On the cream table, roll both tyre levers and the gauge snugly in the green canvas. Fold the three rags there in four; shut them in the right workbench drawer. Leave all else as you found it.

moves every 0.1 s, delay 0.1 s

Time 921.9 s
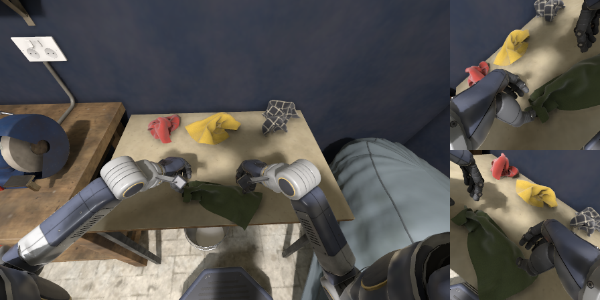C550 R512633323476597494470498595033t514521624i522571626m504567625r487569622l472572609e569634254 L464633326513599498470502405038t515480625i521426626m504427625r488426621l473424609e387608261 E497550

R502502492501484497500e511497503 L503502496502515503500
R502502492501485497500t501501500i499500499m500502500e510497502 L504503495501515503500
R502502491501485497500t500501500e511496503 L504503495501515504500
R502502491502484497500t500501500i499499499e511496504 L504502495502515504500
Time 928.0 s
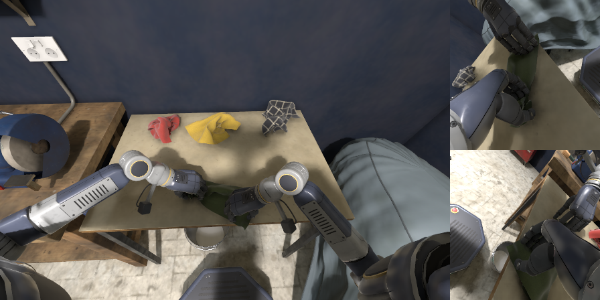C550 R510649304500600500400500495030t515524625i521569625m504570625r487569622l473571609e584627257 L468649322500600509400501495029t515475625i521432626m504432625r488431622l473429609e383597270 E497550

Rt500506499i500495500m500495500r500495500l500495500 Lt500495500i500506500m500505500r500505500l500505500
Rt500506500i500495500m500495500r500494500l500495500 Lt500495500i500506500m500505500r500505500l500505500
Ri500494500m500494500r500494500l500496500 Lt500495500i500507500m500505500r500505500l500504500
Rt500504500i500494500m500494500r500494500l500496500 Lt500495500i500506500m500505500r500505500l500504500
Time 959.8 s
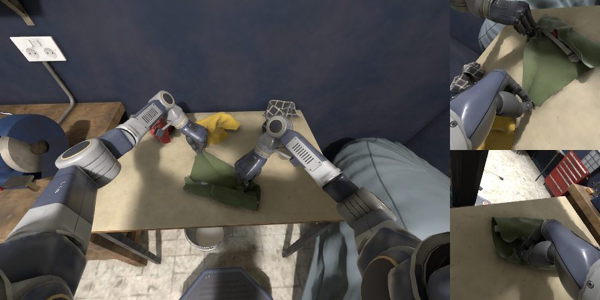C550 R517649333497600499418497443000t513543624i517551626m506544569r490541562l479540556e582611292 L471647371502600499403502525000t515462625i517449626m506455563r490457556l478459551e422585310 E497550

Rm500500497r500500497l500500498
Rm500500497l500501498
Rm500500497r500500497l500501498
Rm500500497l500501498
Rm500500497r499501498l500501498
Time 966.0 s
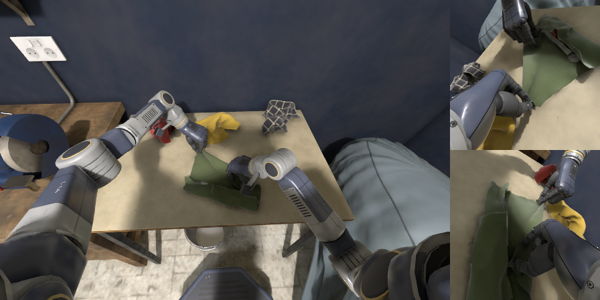C550 R508649337498600502426497567021t515522624i515573626m506544574r490540566l479539560e575630265 L471647371502600499403502525000t515462625i517449626m506455563r490457556l478459551e422585310 E497550

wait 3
Rt500503500i500497500
Rt500507499i501493499m500500498r500500498l500500498
Rt501510498i502490498m500500497r500500497
Rt501510498i502490498m500500497l501500497
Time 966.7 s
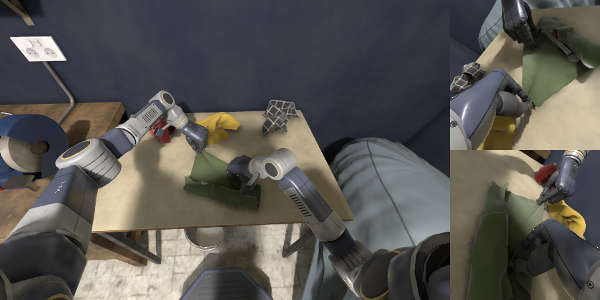C550 R508649337498600502426497567012t515527623i516565624m506544572r490540564l479539558e575630266 L471647371502600499403502525000t515462625i517449626m506455563r490457556l478459551e422585310 E497550

Rt501507499i501493499m500500497r500500497l501501497
Rt499497502i498503502m500500503r500500503l500500502
Rt499498502i498503502
Rt499499502i499501502
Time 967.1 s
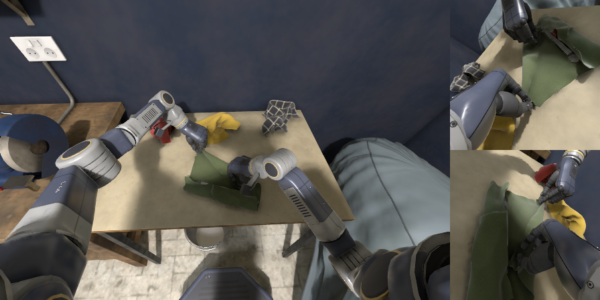C550 R508649337498600502426497567007t516531623i516562625m507543572r490540564l479539558e575630265 L471647371502600499403502525000t515462625i517449626m506455563r490457556l478459551e422585310 E497550

Rt499503501i500496501
Rt500504500i501495500
Rt500505500i501493500
Rt500506500i501493500
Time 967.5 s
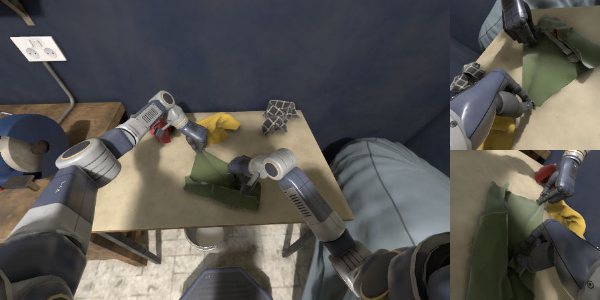C550 R508649337498600502426497567002t515534625i516559626m506544574r490540566l479539560e575630266 L471647371502600499403502525000t515462625i517449626m506455563r490457556l478459551e422585310 E497550

R501498501i501494500
R503494503t500506500i501493499
R504491504t500506499i501493498
R504490503t500506500i501494498
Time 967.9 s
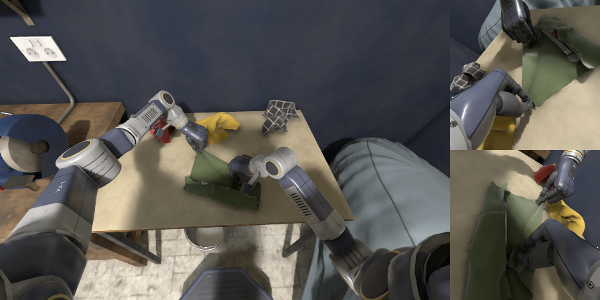C550 R509648338498600502426497567000t515539625i517552626m506544574r490540566l479539560e576629267 L471647371502600499403502525000t515462625i517449626m506455563r490457556l478459551e422585310 E497550

R505489503t500507500
R506488504t500507499
R506488505t500506498i500498499
R506489505t500502499i500498500
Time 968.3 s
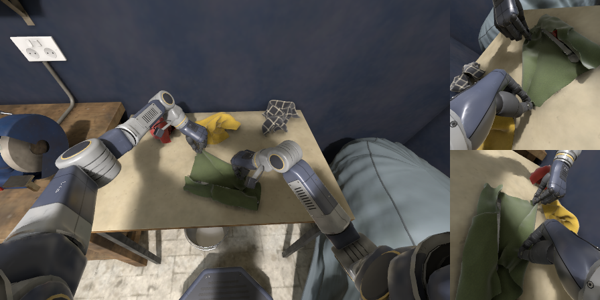C550 R511643340498600502426497567000t515541626i517552626m506544574r490540566l479539560e578626271 L471647371502600499403502525000t515462625i517449626m506455563r490457556l478459551e422585310 E497550

R504492503t501507497i501492498r500500499
Rt501506498i501493498m500500497r500500498l500500498
Rr500500497l500500497
Rt501505498m500500497
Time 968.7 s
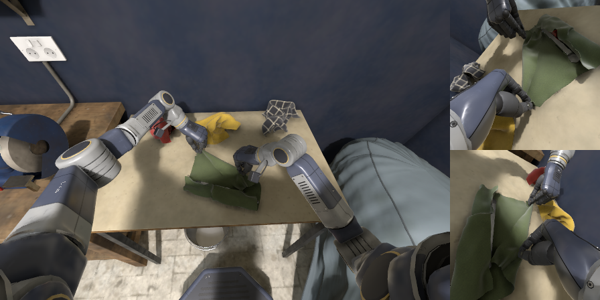C550 R513640341498600502426497567000t515542625i517553626m506544573r490540565l479539559e579625272 L471647371502600499403502525000t515462625i517449626m506455563r490457556l478459551e422585310 E497550

Ri501495498m500500498r500501498
hold
Ri501495498m500500499l500501499
Rm500500499r500500499
R499500498500502500500t500501499i500498500
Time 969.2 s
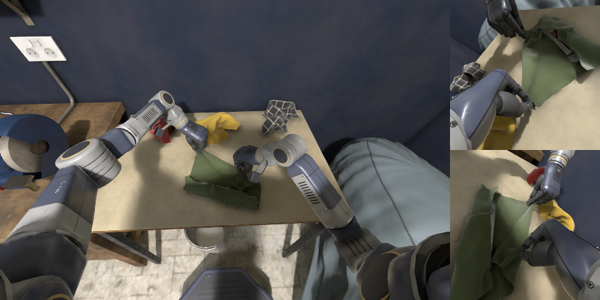C550 R513640341498600502426497567000t515542625i517552626m506544570r490541562l478540556e579625272 L471647371502600499403502525000t515462625i517449626m506455563r490457556l478459551e422585310 E497550

R498501496500504500500t500491500i499509501m500500502r500500502l501500501
R496502494500505500500t500481500i498519501m500500504l501499503
R496503494500505500500t500481500i498519500m500500504
R496503495500505500500i499513499r500500502l500500502
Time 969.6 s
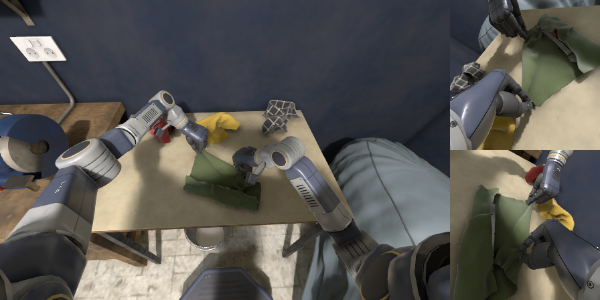C550 R511641340498600502431497572014t515526625i515568627m507544573r490541564l479539558e577627270 L471647371502600499403502525000t515462625i517449626m506455563r490457556l478459551e422585310 E497550

R496503495500505500500l500500501
R496503494500505500500l500500501
R496503495501505500500
R497504496
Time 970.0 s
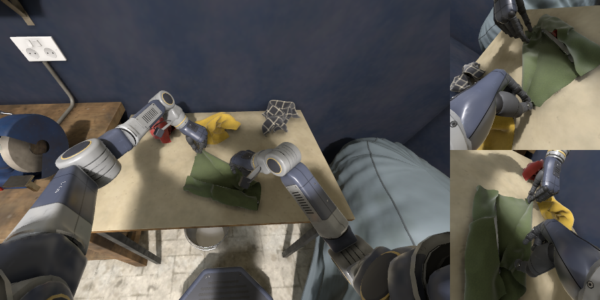C550 R510643338498600502436497577022t515521624i515573626m507544574r490541565l479539559e574629267 L471647371502600499403502525000t515462625i517449626m506455563r490457556l478459551e422585310 E497550

R498507497500501499500t500501500
R499509497i500499500
R499509497500500500500
R499507498
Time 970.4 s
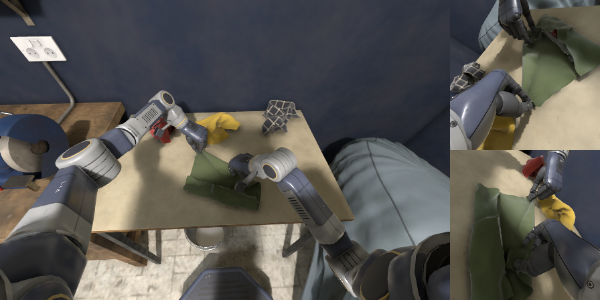C550 R509647337498600503437497578021t515522624i515572626m507544574r490541566l479539560e573631264 L471647371502600499403502525000t515462625i517449626m506455563r490457556l478459551e422585310 E497550

R499505499
R500504499
R501504499
R500504499e502499500
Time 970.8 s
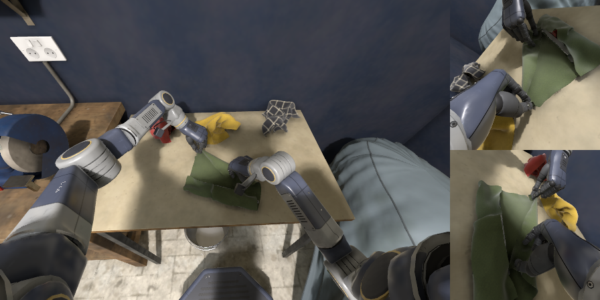C550 R509648337498600503437497578021t515522624i515572626m507544574r490541566l479539560e572632262 L471647371502600499403502525000t515462625i517449626m506455563r490457556l478459551e422585310 E497550

R500504499
hold
hold
hold
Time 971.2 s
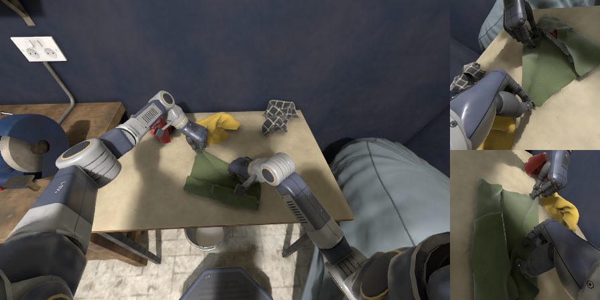C550 R509649337498600503437497578021t515522624i515572626m507544574r490541566l479539560e572631263 L471647372502600500403502525000t515462625i517449626m506455563r490457556l478459551e422585310 E497550

Rt501504500i500494500
R500502499
R500501499i500494500
Rt500505500i500494500
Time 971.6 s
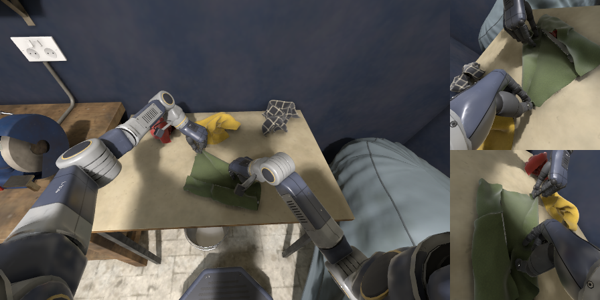C550 R509649337498600502437497578016t515524624i515567626m507544574r490541566l479539560e572631263 L471647371502600499403502525000t515462625i517449626m506455563r490457556l478459551e422585310 E497550

R499500500i500494500
Rt500505500i500494500
R500501500t500505500i500494500
Rt501505500i501494500
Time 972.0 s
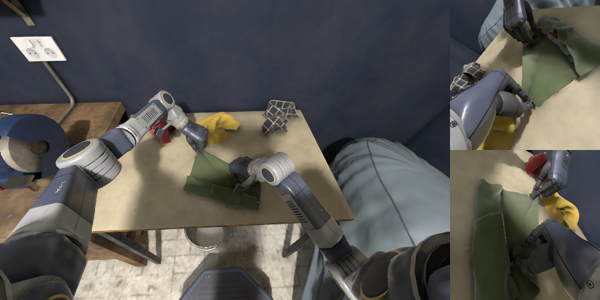C550 R509649337498600502437497578011t515526625i515561626m507544574r490541566l479539560e572631263 L471647371502600499403502525000t515462625i517449626m506455563r490457556l478459551e422585310 E497550

Rt500506500i501493500
Rt500506500i501493500
Rt500507500i501493499
Rt500508499i501492498
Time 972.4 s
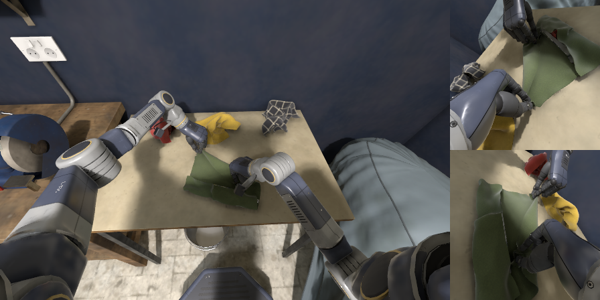C550 R509649337498600503437497578004t515530625i516554626m507544574r490541566l479539560e572631263 L471647371502600500403502525000t515462625i517449626m506455563r490457556l478459551e422585310 E497550

Rt500508499
Rt500508499
R500500499
Rt500507500
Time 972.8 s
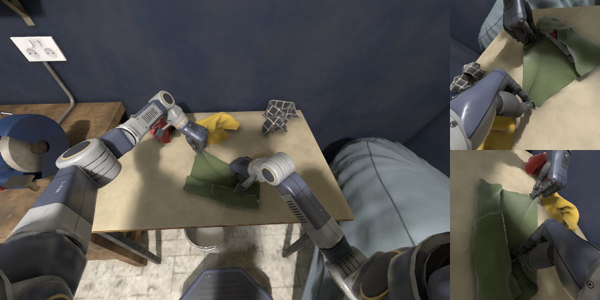C550 R509649337498600502437497578000t515537625i517548625m507544574r490541566l479539560e572631263 L471647371502600499403502525000t515462625i517449626m506455563r490457556l478459551e422585310 E497550

R500501500t500507500
Rt500508499
Rt500509499i500499500
Rt501509497i501494498
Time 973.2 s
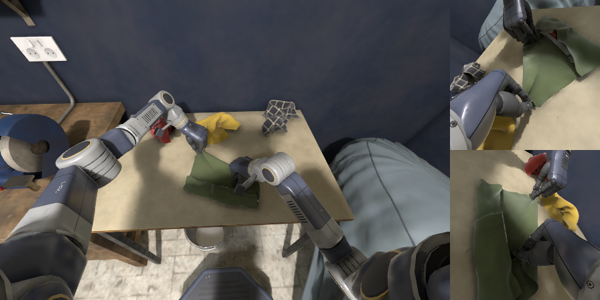C550 R509649337498600503437497578000t514539626i517550625m507544574r490541566l479539560e572631263 L471647372502600500403502525000t515462625i517449626m506455563r490457556l478459551e422585310 E497550

Rt502513495i502490496m500500497r500500497l500500498
R500501499t502517494i503486494l501500497
Rm500500497
Rm500500497r499500497l501501497
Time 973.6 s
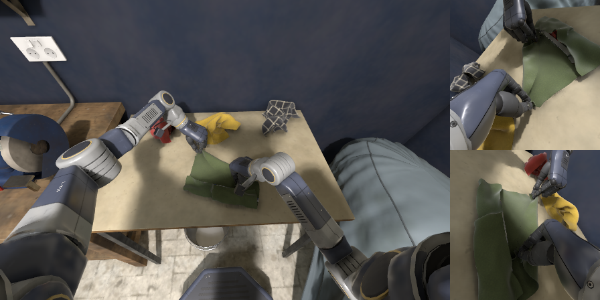C550 R509649337498600503437497578000t514541625i522549625m507544571r491541563l479539557e572631262 L471647371502600499403502525000t515462625i517449626m506455563r490457556l478459551e422585310 E497550

Rm500500497
Ri497488495m500500497r500500497l500500498
R500501500t503513496m500500497r500501497l500500498
Rm500500497l500500498
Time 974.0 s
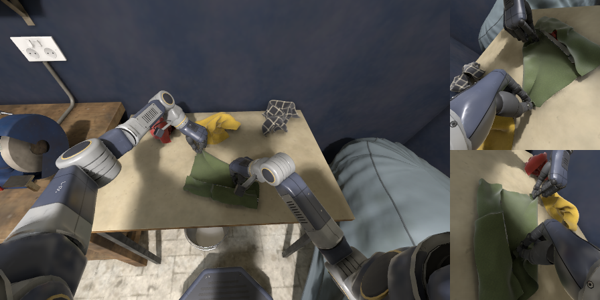C550 R509649337498600503437497578000t512544625i521548625m507544567r490541560l479540554e572631262 L471647371502600499403502525000t515462625i517449626m506455563r490457556l478459551e422585310 E497550

Rm500500497r500501497l500501498
Rm500500497l500501498
Rm500501498r500501498
Rm500501498l500501499
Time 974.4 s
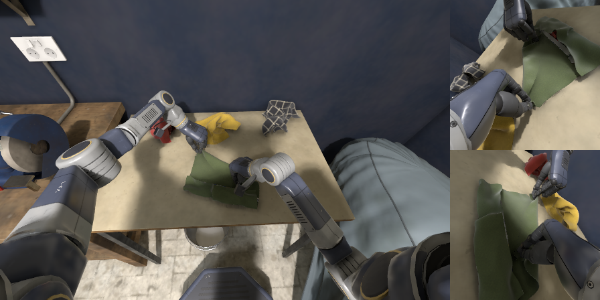C550 R509649337498600503437497578000t511544625i521547625m507545563r490542556l478542551e572631262 L471647371502600499403502525000t515462625i517449626m506455563r490457556l478459551e422585310 E497550

Rr499501499l500501499
hold
hold
Rr500501500
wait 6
R501498500t505515495i499487494
R501496500t505518493i499484492
R501495500t506519493i501483492
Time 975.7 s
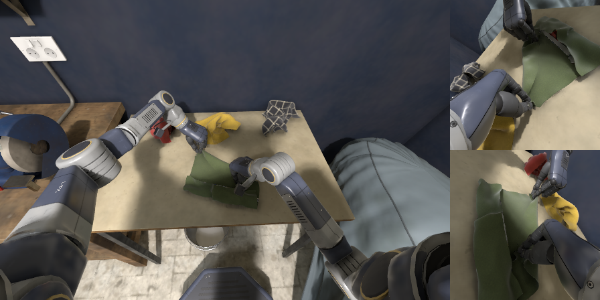C550 R509649337498600503437497578000t509544624i518547624m507545563r490543556l478542551e573631263 L471647371502600499403502525000t515462625i517449626m506455563r490457556l478459551e422585310 E497550

R501494500
R501492501
R502491503
R503490504
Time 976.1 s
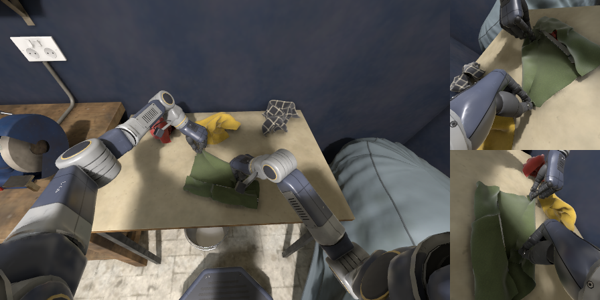C550 R510645338498600503437497578000t508545624i518545624m506545562r490543556l478542551e574630266 L471647371502600499403502525000t515462625i517449626m506455563r490457556l478459551e422585310 E497550

R503491503
R502495501
R501498500t507498501i499505502m500499503r500499502l501499502
Rm500499507r500498505l501498505
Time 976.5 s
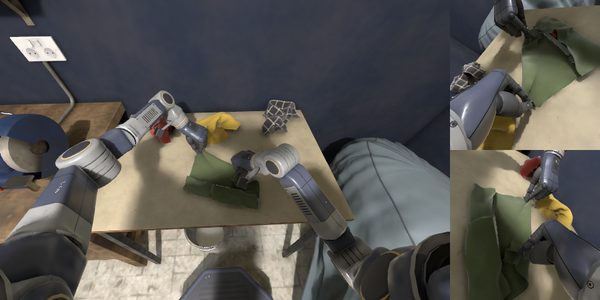C550 R511643339498600503437497578000t508544624i517546624m506545563r490543556l478542551e575629268 L471647371502600499403502525000t515462625i517449626m506455563r490457556l478459551e422585310 E497550

Rt507499500m500499508r500498507l501498506
Rt507507498i501496499r500499505
Rt506505499i500498500l500500501
Rr500500499
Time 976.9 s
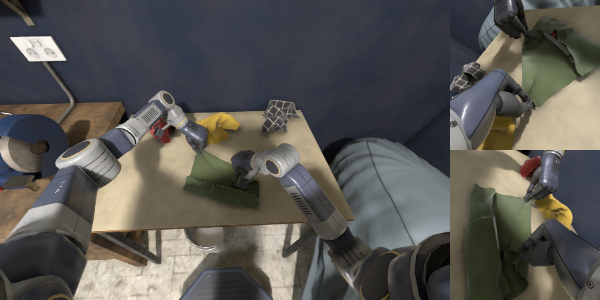C550 R511643339498600503437497578000t509542624i517549625m506544571r490541563l479540557e575629268 L471647371502600499403502525000t515462625i517449626m506455563r490457556l478459551e422585310 E497550

Rt506501500i500502501r500499500
R501500499t505500500i500503501m500500501r500499501l501500501
Ri500503501m500500502r500500503l501499502
Rt505504499i501499500r500500502
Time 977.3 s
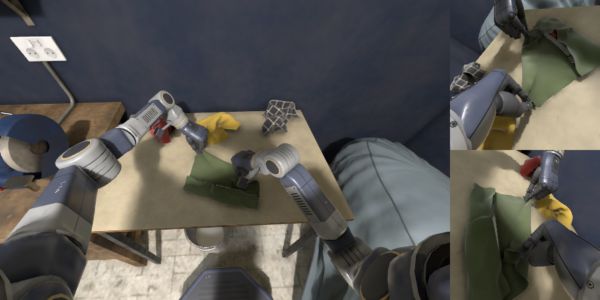C550 R511643339498600503437497578000t510541624i517550625m506544572r490540564l479539557e575629268 L471647371502600499403502525000t515462625i517449626m506455563r490457556l478459551e422585310 E497550

Ri501498499m500500499r500500499l500500499
R500500499r500500498
Rm500500498r500501498
Rt504502499i501500500
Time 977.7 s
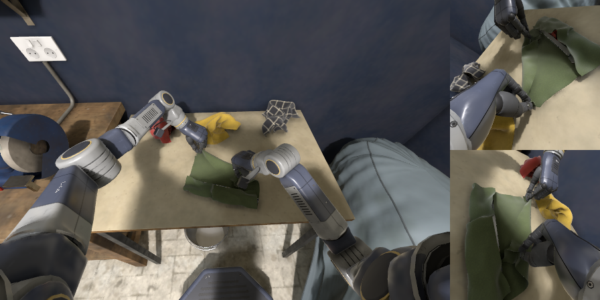C550 R511643339498600503437497578000t511542624i519551625m506544570r490541563l479539557e575629267 L471647371502600499403502525000t515462625i517449626m506455563r490457556l478459551e422585310 E497550

Rt502490502i499515504m499499511r500499504l501500501
Rt501472503i500533503m498508533r500498524l502496513
Rt502460502i502546500m498536551r497524553l500506538
Rt502457497i504542495m498558542r496552554l495538550
Rt502470496i503528495m499549521r496565532l491566531
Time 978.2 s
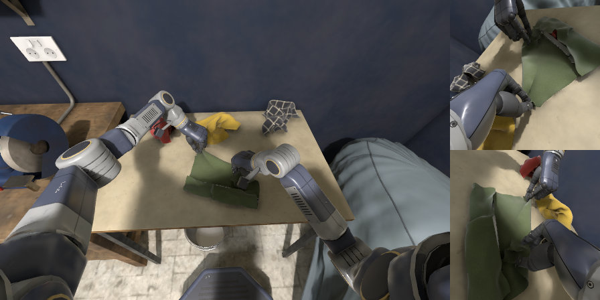C550 R511643339498600503437497578064t514505627i520594628m504574622r488559615l479545596e575629267 L471647371502600499403502525000t515462625i517449626m506455563r490457556l478459551e422585310 E497550

Rt501482496r500545507l493553510
Rm500513499r501519499l498528496
Rt500497499r501508499l500511496
Rt500502501i499497501m500501500r500501499l500503498
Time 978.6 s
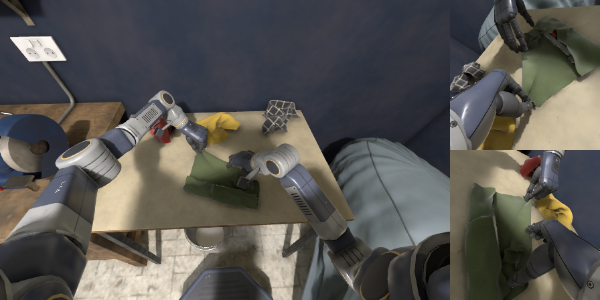C550 R511643339498600503437497578096t515487623i522606624m504605625r487605622l472600604e575629268 L471647371502600499403502525000t515462625i517449626m506455563r490457556l478459551e422585310 E497550

R499500499500501500500t500515502i499487502m500488500r500491499l500494503
R499500499500504500500t501517502i500484501m500488500r500489500l500494503
R498500499499505499500t501513501i500488500m500489500r500488500
R498500498499505499500i500491499m500488500r500487500l500491503
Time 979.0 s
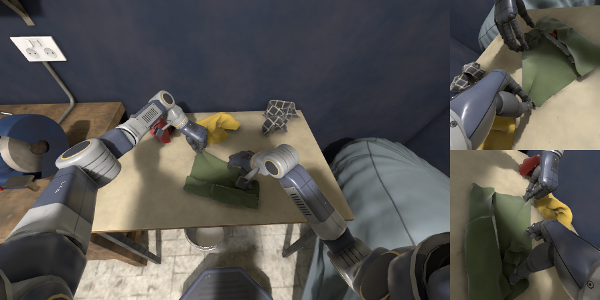C550 R510644339498600502440497580078t515500625i521592626m504594625r487596622l472596607e574629268 L471647371502600499403502525000t515462625i517449626m506455563r490457556l478459551e422585310 E497550

R498501499500505500500i500489500m500488500r500488500l500488502
R498501499500505500500t500501498i500488500m500488500r500488500l500487501
R498501498499505499500t500507499i500488500m500488500r500488500
R498501498499505499500t500509500i500495500m500495500r500495500l500498499
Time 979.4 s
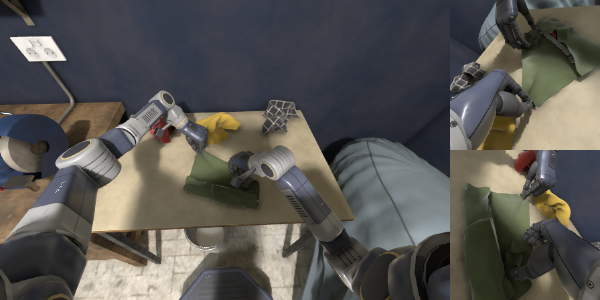C550 R510644339499600501447498584059t515505625i521579625m504580626r487581622l473581610e573630268 L471647371502600499403502525000t515462625i517449626m506455563r490457556l478459551e422585310 E497550

R498500499499505500500t499510500i500496500m500495500r500495500l500496500
R498500499499505500500t500506500i500499500m500499500
R498500499500503499500i500496499m500497499
R499500499t500503500i500499500m500499500
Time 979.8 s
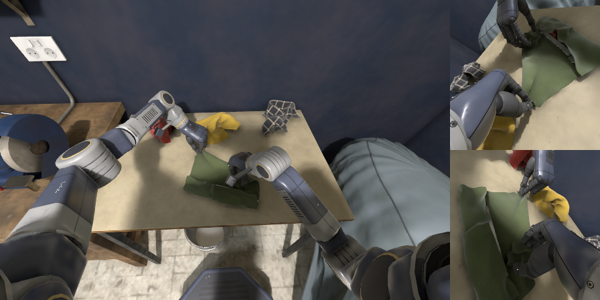C550 R509644339500600500453500588043t515515625i521573625m504574625r487574622l473576609e572630269 L471647371502600499403502525000t515462625i517449626m506455563r490457556l478459551e422585310 E497550

hold
Rt500509499i500497500m500498500
Rt500503500i500501500m501500500
Ri500501500m500501500
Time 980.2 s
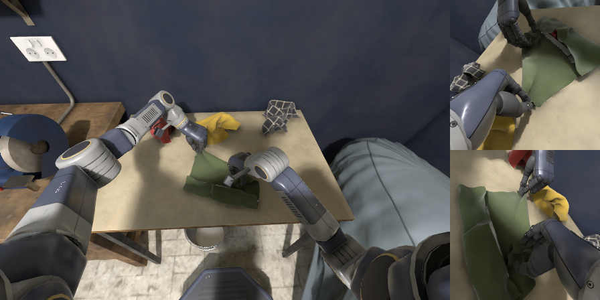C550 R509645339500600500453500588035t515522624i521571625m504572625r487574622l473576609e572630269 L471647371502600499403502525000t515462625i517449626m506455563r490457556l478459551e422585310 E497550

Rm500501500
hold
hold
R500502499
R500505499
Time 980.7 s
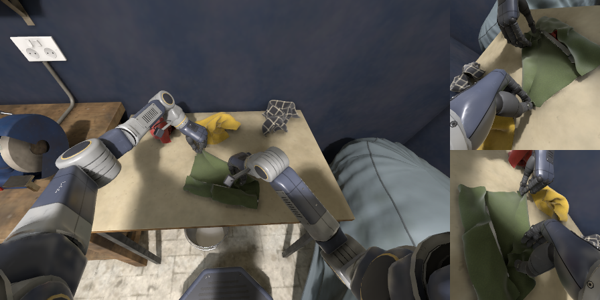C550 R509645339500600500453500588038t515520625i521573625m504573625r487574622l473576609e571630269 L471647371502600499403502525000t515462625i517449626m506455563r490457556l478459551e422585310 E497550

R501506499
R501506499
R500506499
R500505499
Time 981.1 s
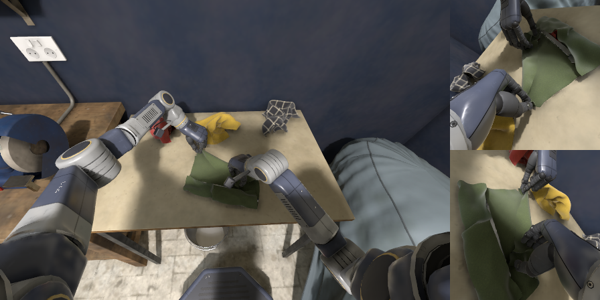C550 R509648339500600500453500588038t515520625i521573625m504573625r487574622l473576609e571631266 L471647371502600499403502525000t515462625i517449626m506455563r490457556l478459551e422585310 E497550

R500505499
R500505499
R500503499
hold
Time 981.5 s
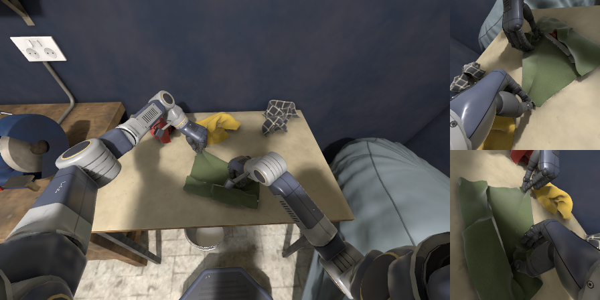C550 R509649339500600500453500588038t515520625i521573625m504573625r487574622l473576609e570632265 L471647371502600500403502525000t515462625i517449626m506455563r490457556l478459551e422585310 E497550

hold
Rt500506500i500496500m500495500r500495500l500496500
hold
R500501499i500496500m500495500r500495500l500496500
Rt500507499i500495500m500495500r500495500l500495500
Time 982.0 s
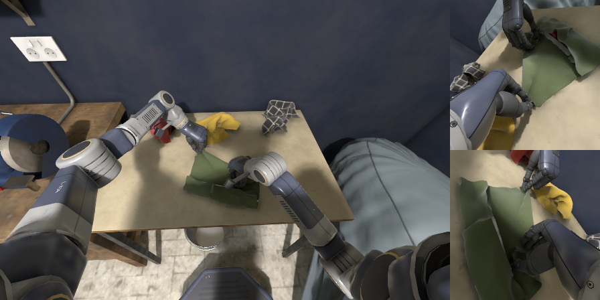C550 R509649339500600500453500588031t515523625i521570625m504568625r487569622l473572609e570631265 L471647371502600500403502525000t515462625i517449626m506455563r490457556l478459551e422585310 E497550

R500500499m500495500r500495500l500495500
Rt500506500i500495500m500495500r500495500l500495500
Rt500504500i500495500m500495500r500495500l500495500
R500500499t500504500i500495500m500495500r500495500l500495500
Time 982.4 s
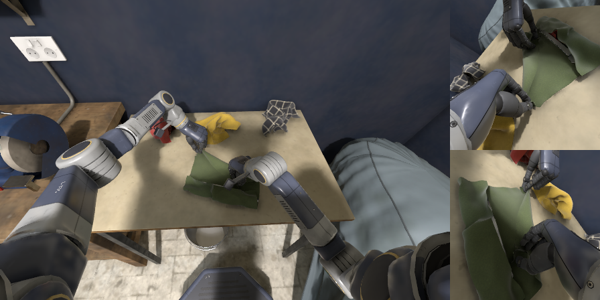C550 R509649339500600500453500588020t515529625i521565626m504563625r487563622l472566609e570631265 L471647371502600499403502525000t515462625i517449626m506455563r490457556l478459551e422585310 E497550

R500501499t500505500i500494500m500495500r500495500l500495500
Ri500494500m500495500r500495500l500495500
R501501499t500504500i500493500m500495500r500495500l500494500
Rt500505500i500492499m500495500r500495500l500494500
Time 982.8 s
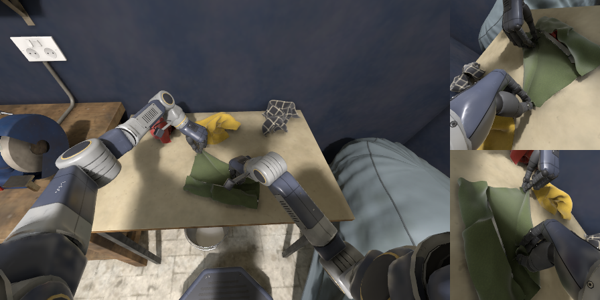C550 R509649339500600500453500588009t515534625i521561627m504556626r487556622l472558609e570631265 L471647371502600499403502525000t515462625i517449626m506455563r490457556l478459551e422585310 E497550

Rt500505500i500491499m500495500r500494500l500494500
Rt500505500i500496499m500494500r500494500l500494500
Rt500505500m500494500r500494500l500494500
R501501498t500506500m500494500r500495500
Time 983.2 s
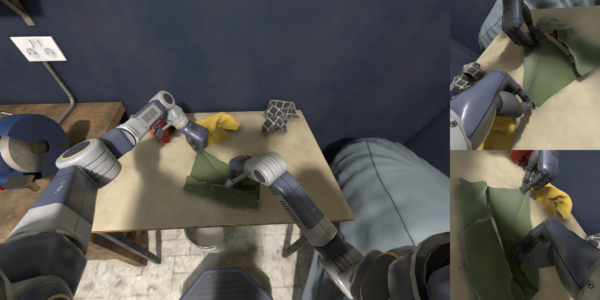C550 R509649339500600501453500588001t515538625i521558626m504551627r487549622l472551610e570631265 L471647371502600499403502525000t515462625i517449626m506455563r490457556l478459551e422585310 E497550

Rt500507499m500495499
Rt500508499m500498498
Rt501507498i500495499m501495498
Rt501511496i499493498m501494497
Rt501515494i499491497m501492497
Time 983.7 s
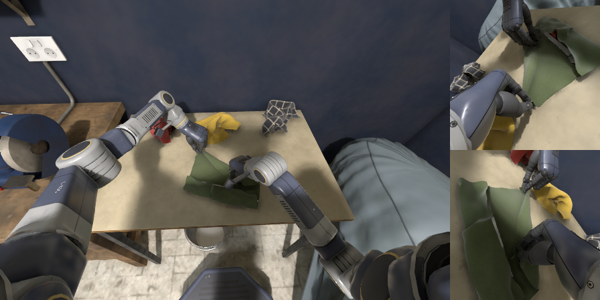C550 R509649339500600500453500588000t515539626i521557626m504551627r487547622l472549609e570631265 L471647371502600499403502525000t515462625i517449626m506455563r490457556l478459551e422585310 E497550

R500501499
Ri500492497
hold
R501502498
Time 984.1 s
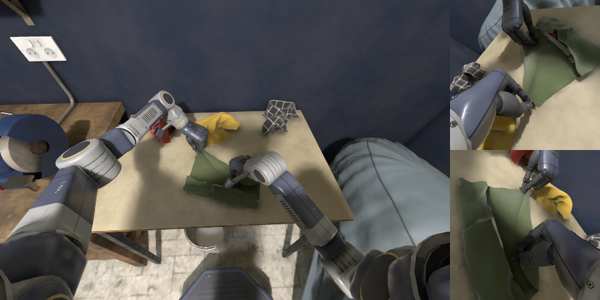C550 R509649339500600500453500588000t515539625i521555626m504551627r487547622l472549609e570631265 L471647371502600499403502525000t515462625i517449626m506455563r490457556l478459551e422585310 E497550

hold
hold
R500502499
hold
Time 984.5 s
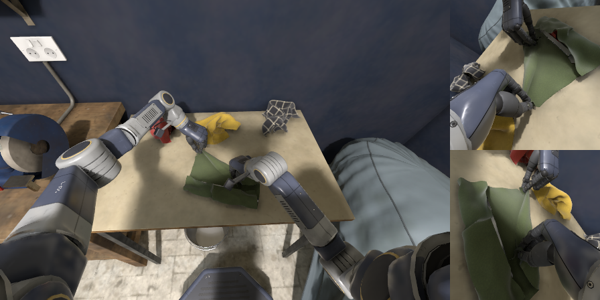C550 R509649339500600501453500588000t515539625i521555626m504550627r487547622l472549609e570631265 L471647371502600500403502525000t515462625i517449626m506455563r490457556l478459551e422585310 E497550

hold
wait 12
R501498499t502521492i499490496m501491496
R501496499t503525490i499488495m501490495
R501494500t503526489
